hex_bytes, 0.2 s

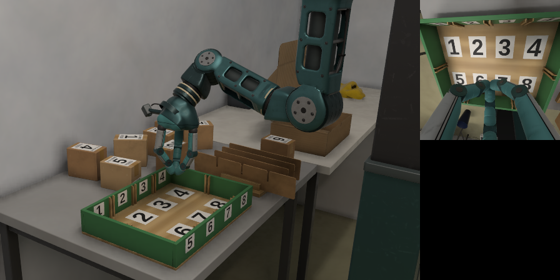R -64 409 1000, -5 99 -15, 88 11 47, 0, tips 0 -8 152, 7 4 153, -8 4 152. Base. Camera 1333, 1 32 95, 100 -4 0

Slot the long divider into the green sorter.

8047F1830800800800FFF800800800800800800800800800800800800
